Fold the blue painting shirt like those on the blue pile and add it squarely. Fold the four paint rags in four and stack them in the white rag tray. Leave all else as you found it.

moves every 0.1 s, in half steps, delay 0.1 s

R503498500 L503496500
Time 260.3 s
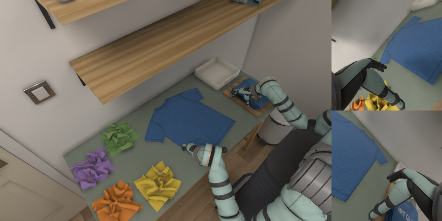C551 R588703424500600500438500579081t513490603i518589604m503590605e655696370 L514698342500600500562500421080t513510603i518411604m503410605e549687262

Re505500509
Re513502519
hold
hold
hold
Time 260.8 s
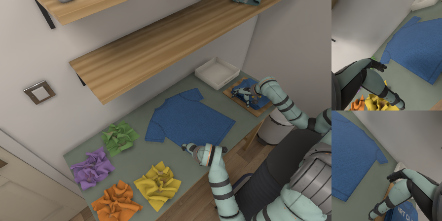C551 R588704424500600500438500579081t513490603i518589604m503590605e656696372 L514698342500600500562500421080t513510603i518411604m503410605e549687262

B501502500
B508509500
B518520500
B527530500
B532536500
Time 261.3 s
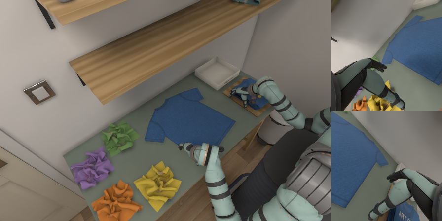C551 R579703424500600500438500579081t513490603i518589604m503590605e646696373 L505697343499600500562500421080t513510603i518411604m503410605e538687263

B533537500
B529532499
B520523499
B509511500
hold
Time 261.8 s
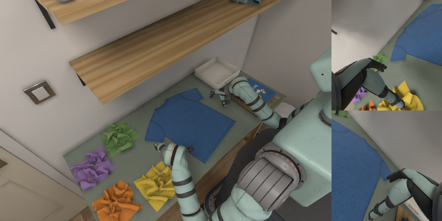C551 R556704426501600500438501579081t513490603i518589604m503590605e627697373 L482698344501600500562499421080t513510603i518411604m503410605e519688264

hold
hold
hold
hold
hold
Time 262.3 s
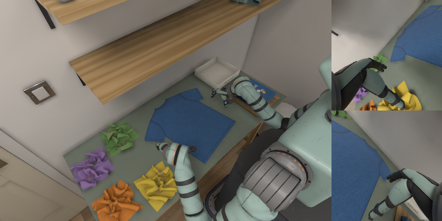C551 R558704426501600500438500579081t513490603i518589604m503590605e627696374 L484698344500600500562500421080t513510603i518411604m503410605e519687264

hold
hold
hold
hold
R500496500 L500496500
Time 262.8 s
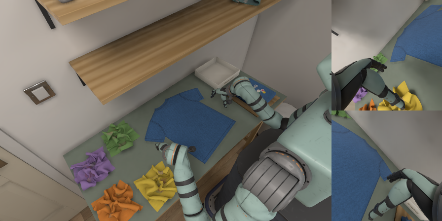C551 R558704426500600500438500579081t513490603i518589604m503590605e627696374 L484698344500600500562500421080t513510603i518411604m503410605e519687264

Re487512500 Le489510504
Re480522499 Le482518506
Re478526498 Le479520506
R502496501e482518500 L503496500e483514504
Re490510499 Le490508502
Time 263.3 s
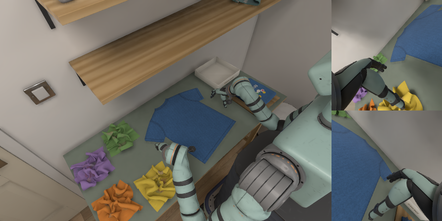C551 R558704426500600500438500579081t513490603i518589604m503590605e622701373 L484698344500600500562500421080t513510603i518411604m503410605e516691265

hold
hold
R504498498
hold
hold
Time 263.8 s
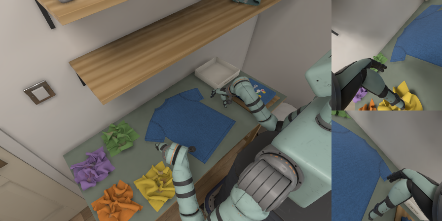C551 R558703425500600500438500579081t513490603i518589604m503590605e622701373 L484698344500600500562500421080t513510603i518411604m503410605e515691265

Re517502527
Re540500565
R503496500e553494589
Re556482599
Re554470603
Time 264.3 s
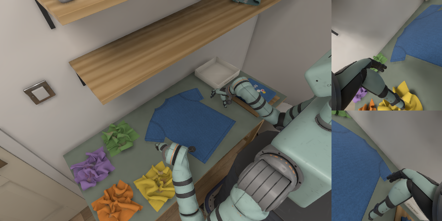C551 R558703425501600501438500579081t513490603i518589604m503590605e632700391 L484698344500600500562500421080t513510603i518411604m503410605e515691265

R503498500e551456608 L501496498
Re543442607
Re536428603
R501496498e529416600
R503496500e518422578
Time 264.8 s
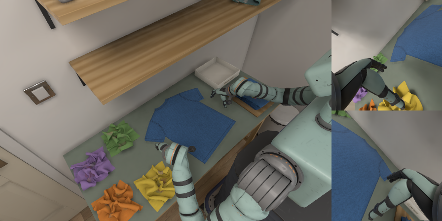C551 R558704426501600501439500579081t513490603i518589604m503590605e642683419 L484698344500600500562500421080t513510603i518411604m503410605e515691265

Re508456540
hold
hold
hold
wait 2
R501496498e496510505 L503494500e489506504
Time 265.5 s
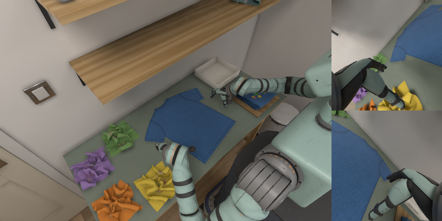C551 R558703426500600500438500579081t513490603i518589604m503590605e643678424 L484698344500600500562500421080t513510603i518411604m503410605e515691265

Re492518509 Le479514506
R503496500e488526514 Le472518505
Re486528514 Le466516506
Re483530517 Le462514505
Re482528519 L501496498e461512503
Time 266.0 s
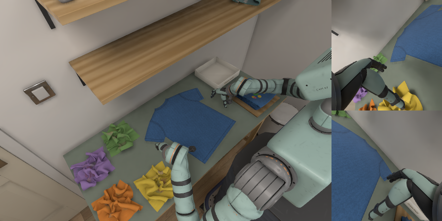C551 R558703426500600500438500579081t513490603i518589604m503590605e640684427 L484697344500600500562500421080t513510603i518411604m503410605e508695266

R501496498e482526519 Le463510503
Re483522517 Le467506501
R501498498e487516513 L501498498e475504502
Re491510508 Le486502501
hold
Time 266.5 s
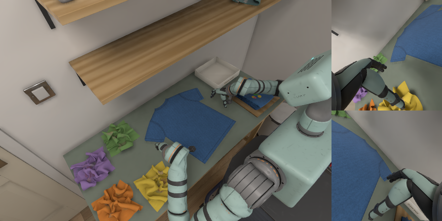C551 R558704426500600500438500579081t513490603i518589604m503590605e637690431 L484698344500600500562500421080t513510603i518411604m503410605e500697266

hold
hold
hold
hold
R499500492500494500500t500503501i500497501m500497500 L499500504500504500500t500497501i500503501m500503500
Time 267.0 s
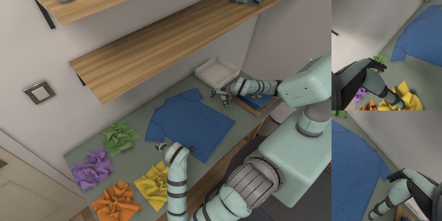C551 R558703426500600500438500579081t513490603i518589604m503590605e637690431 L484698344500600500562500421080t513510603i518411604m503410605e500697266

R495502481500488500500t500509501i500491501m500491500 L495504512500508500500t500492501i500509501m500509500
R492506472500480500500t500512501i500489501m500488500 L493508518500514500500t500488501i500511501m500512500
R488510464500474500500t500512500i500488500m500488500 L491510524500518500500t500488500i500512500m500512500
R486510457500470500500t500511500i500490500m500488500 L488514527500520500500t500489500i500511500m500512500
R485510453499468502500t500511500i500489500m500488500 L487516528502522501500t500489500i500511500m500512500e509522533
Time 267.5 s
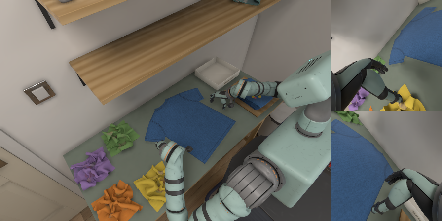C551 R555706419501600500426500567060t513503605i518575606m503576605e636692429 L482700349501600500552499415061t513497605i518425606m504424605e500700270

R483512452499466502500t500503500i500497500m500495500 L487514531502522501500t500497500i500503500m500505500e509520533
R485512453500466500500t500511499i500495499m500498499 L487514531500522500500t500489499i500505499m500502499e501512533
R485512453500466500500t500501500i500498500m500498500 L486514530500524500500t500499500i500502500m500502500
R483512452499466502500t500504500i500495500m500495500 L486516530502524501500t500496500i500505500m500505500
R483512452497464500500t500502500 L487516531502522501500t500498500
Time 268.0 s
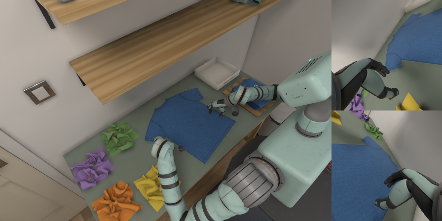C551 R551710406500600501408500540042t513513604i518567605m504568605e633695427 L477705357501600500532499405042t513487604i518433605m504432605e501703279

R485512453500466500500t501513498i500492499m500497499 L487514531502522501500t501487498i500508499m500503499
R485510453500466500500t500501500i500499500m500499500 L486514530500522500500t500499500i500501500m500501500
R483510452499466502500 L486514530500522500500t500501500e498504537
R483512452499466502500 L487514531502524501500
R485512453497466500500t500498500 L487516531502524501500
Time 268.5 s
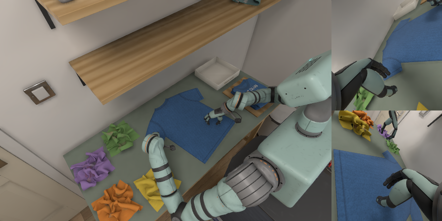C551 R545713392500600501400500507035t513516604i518563605m504564605e628696425 L472710366501600500510500401034t513484604i518437605m504436605e499704288

R485512453498466499500 L487516531500522500500
R485510453500466500500 L486514530500522500500
R485510453499466502500 L486514530502522501500
R483512452499466502500 L487514531502522501500
R485512453499466502500 L487514531499522502500
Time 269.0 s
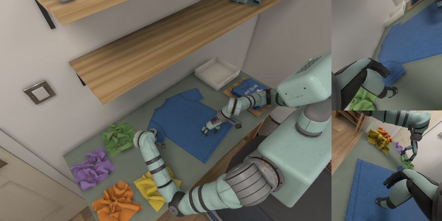C551 R541717379500600500403500475036t513515604i518564605m504564605e621697422 L468716374501600500488500401035t513485604i518437605m504436605e497702297

R485510453500466500500 L486514530499524502500
R485510453500466500500e469504481 L486514530502524501500
R485512453499466502500 L487514531502522501500
R485510453499466502500 L487512531502522501500
R485510453500466500500 L487512531502522501500
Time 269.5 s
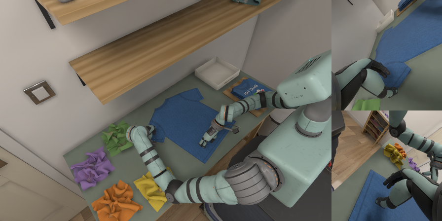C551 R536721366500600500417500444036t513515604i518564605m504564605e612697417 L463721383500600500466500406035t513485604i518437605m504436605e494697308

R486510457500470500500 L487512528500520500500
R487508463499474502500 L489510525499518502500
R492506470499478502500 L493506518500514503500
R494502479500484500500 L497504513502510501500
R499500489
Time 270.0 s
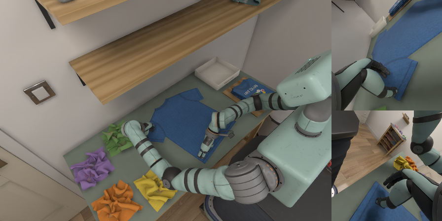C551 R532724356500600500434500425036t513515604i518564605m504564605e605696413 L459725390500600500450500413035t513485604i518437605m504436605e492692318

R503498497
hold
hold
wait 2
R503496500 L501494498
hold
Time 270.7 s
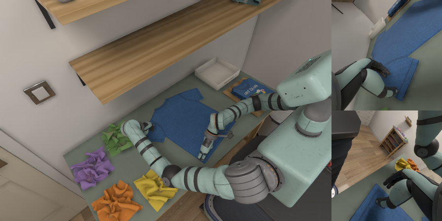C551 R532725355500600500435500424036t513515604i518564605m504564605e604696413 L459725390500600500450500414035t513485604i518437605m504436605e492692318

R504496498 L503494500
hold
hold
hold
R503500500 L504498498
R503504500 L504502498
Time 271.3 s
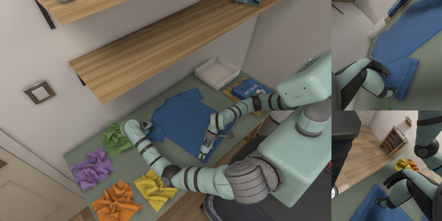C551 R532725355500600500435500424036t513515604i518564605m504564605e605696413 L459725390500600500450500414035t513485604i518437605m504436605e492692318

R503508500 L503506500
R503510500 L503510500
R503514500 L503512500
R503514500 L503514500e507504511
R503514500 L501512498e507504511
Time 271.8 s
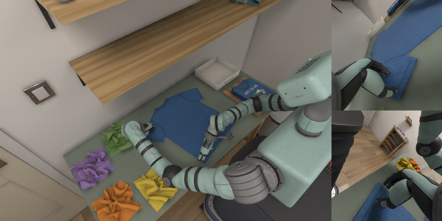C551 R532729355500600500435500424036t513515604i518564605m504564605e606697412 L459729391500600500450501414035t513485604i518437605m504436605e493693318

R501512498 L504510498
R501508498 L504508498
R503504500 L501504498
L501502498
R502502501
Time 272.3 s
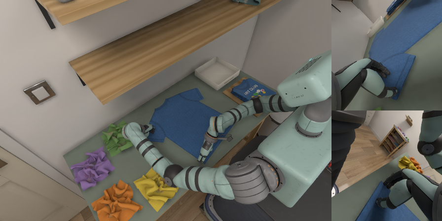C551 R532731355500600500435500424036t512515604i518564605m504564605e606698411 L459731390500600501450501414035t513485604i518437605m504436605e494694319

hold
Rt500500501
Rt500502500i500497500m500497500 L503502500t500498500i500503500m500502500
R503502503t500505500i500495500m500495500 Lt500496500i500505500m500505500
Ri500495500 L504502501i500505500
R505502504i500495500m500495500 L503502503i500505500m500504500
R505502504t500504500i500494500m500495500 L503502503t500496500i500506500m500505500
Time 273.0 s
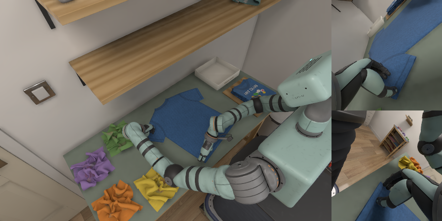C551 R532731355500600500435500424028t512518604i518559605m504559605e607698412 L459731391500600501450501414030t513483604i518440605m504441605e494694319

R505504504t500504500i500494500m500495500 L504502501t500496500i500506500
R505504504t500504500i500494500m500495500 L503502503i500506500m500505500
R503504505t500504500i500494500m500495500 L503502503t500495500i500507499m500505500
R503504505t500504500i500493499m500495500 L503502503t500495500i500507499m500505500
R505504504t500505500i500493499m500495500 L503502503t500495500i500507499m500505500
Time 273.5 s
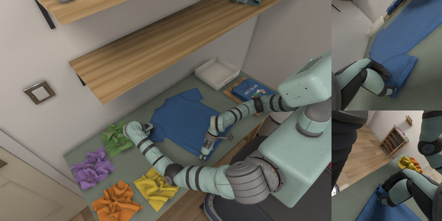C551 R533731356500600500435500424017t513522604i518551606m504552605e608698412 L460730392500600500450500414020t513480605i518448605m504447605e494694320

R505504504t500505500i500493500m500495500 L505502504t500494500i500505500m500505500
R505504504t500505500i500495500m500495500 Lt500498500i500505500m500505500
R503504505t500505500i500494500m500495500 L505504504i500505500m500505500
R503504505t500505500i500493499m500495500 L505504504i500506500m500505500
R505504504t500506500i500494499m500494500 L505504504i500506500m500505500
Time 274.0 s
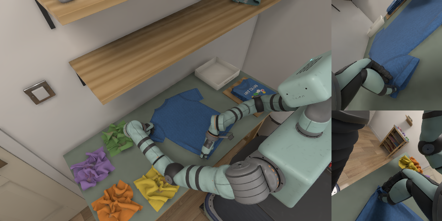C551 R534731357500600500435500424005t513527605i518544606m503545606e608698413 L460730393500600500450500414014t512481605i518455606m504454606e494693321

Rt500506499i500494498m500494499 Li500506498m500506499
Rt500507500m500494499 Li500505498m500506499
Rt502515495i498491496m500495497 Lm500506500
Rt503528487i497482490m501490494 Lt501487498i499502500m500501499
Rt506538479i496475485m502486492 Lt502473492i498510496m500505497
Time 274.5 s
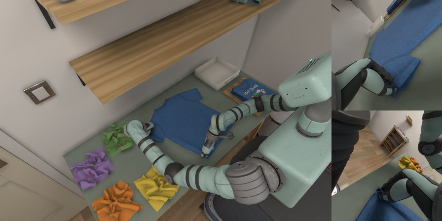C551 R534730357500600500435500424000t512529605i517540605m503542606e609698413 L461730393500600500450500414006t513480605i518461604m503461605e494693321

Rm502486492 Lt504463484i498518490m501509494
Lt504465482i497520487m501511494
Lt504470484i496517489
Li497518488m502512494
Lt505470483
R503500503 L504496498t505469483m501513493
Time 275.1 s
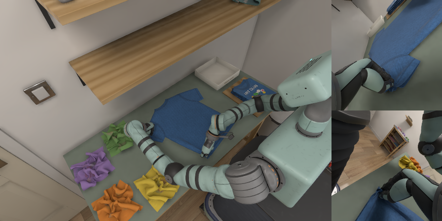C551 R534731357500600500435500424000t512529605i518540605m503541606e609698413 L461731393500600501450500414000t512468603i517465603m503462605e494694321

R503496503 L504492501
R505490504 L504484501
R506484505 L506476502
R506482502t505537479e500498503 L507474504
R507482501 L507476504t506469483
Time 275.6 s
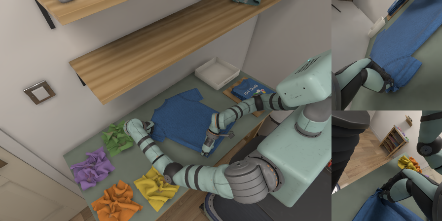C551 R534728358500600500435500424000t513530605i518540605m503540605e609698415 L461727394500600500449500414000t512467603i517465603m504461606e494693321

R504486501 L506480502
R503488503 L504486501
hold
L503494500
hold
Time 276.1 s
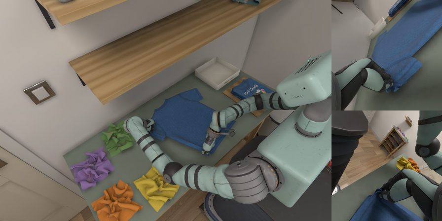C551 R535726359500600500435500424000t513530605i518540605m503540605e609697415 L462724395500600500450500414000t512467603i517465603m504461606e493693321

hold
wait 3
R503496500499500502500 L506492502499500502500
R504494501 L509486505498500506500
R506494502497500503500 L512478507498502509500
R506492502496500505500 L515474510498502509500
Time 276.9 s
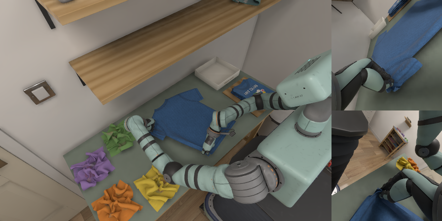C551 R535726359499600499435499424000t513530605i518540605m503540605e610697416 L463723396498600499449498414000t512467603i517465603m504461606e493692321

R507492504495500503500 L518472515498500509500
R506492505495500503500 L520470520498500512500
R506492505496500505500 L520472520497500513500
R509492505496500505500 L521474518497500513500
R509494505495500506500 L525476521498502512500
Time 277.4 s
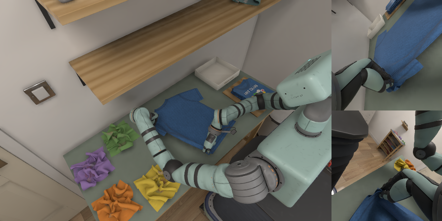C551 R536724360496600495435493424000t513530605i518540605m503540605e613698417 L467716400487599496450490414000t512467603i517465603m504461606e493691324

R508494506495500506500 L523478522498502512500
R509494508495500503500 L525480523497502513500
R509494508495500503500 L529482524496502515500
R509494508496500505500 L529482527496502515500e514494530
R509494508496500505500 L529484527497502513500
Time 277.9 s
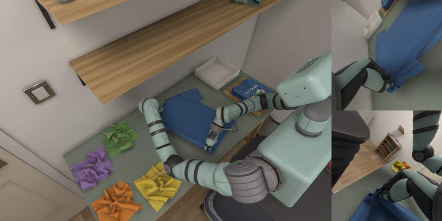C551 R538723362491599490435487425000t513530605i518540605m503539605e618700418 L473711407475596493450481416000t512467603i517465603m504461606e495689330

R511494509495500503500 L532484530497502513500
R512494507493500505500 L531486529496502515500
R509496508495500506500 L531490529496502515500
R509498508496500505500 L529494527496502515500
R511498509495500503500 L529498527497504513500
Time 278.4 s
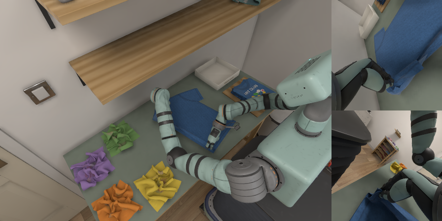C551 R540722365487598485436480426000t513530605i518540605m503539605e624701418 L480708416462592490452470418000t512467603i517465603m504460606e499687338

R511498509493500505500 L529502527497504513500
R511500509495500506500 L528506529496504515500
R511500509495500506500 L528508526496504515500
R511502509493500505500 L528512526497504513500
R509502508493500505500 L526514525497504513500
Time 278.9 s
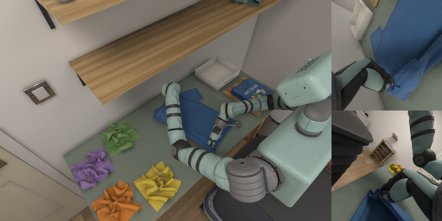C551 R542723367483596479437473427000t513530605i518540605m503539605e630703418 L487710424450585487453461421000t512467603i517465603m504460606e504685345

R509502508496500505500 L526516522497504513500
R509502508496500505500 L523514522497504513500
R508502506495500506500 L523516522495504512500
R508504506493500505500 L521516518494504510500e512478523
R508502506495500503500 L520516517494504510500e510476522
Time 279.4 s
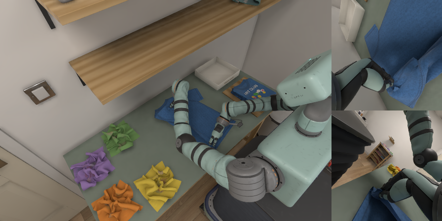C551 R544724370478594474439466429000t513530605i518540605m503539605e636704417 L493716431440578485455451425000t512466603i517465603m504460606e508682351

R509502505496500505500 L518518515495504512500
R509504505496500505500e515512489 L518522515494504510500
R506504505496500505500 L517522514494504510500
R505504504495500503500 L515522513495504509500
R506504502495500503500 L512518510496502507500
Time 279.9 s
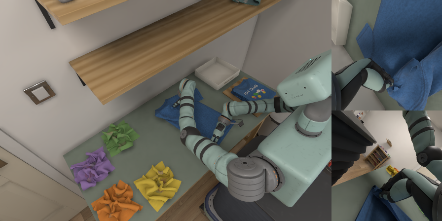C551 R546726372474592470440460430000t513530605i518540605m503539605e640706415 L497722436431570483458442430000t511466603i517465603m504460606e515679357

R504502501497500503500 L510514506496502507500
R503500500499500502500 L506508502
L503502500500502503500
hold
L501496496
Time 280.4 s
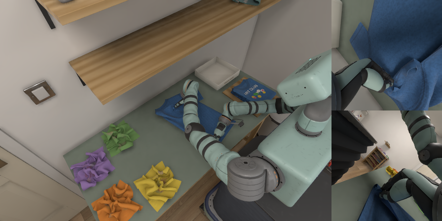C551 R547727372473591468441458431000t512530605i518540605m503539605e641707415 L499725438428567482460438432000t511466603i517465603m504460606e518677359

R501498498
hold
hold
R500498497 L500498497
R498498496 L498500496
R498500496 L497502495
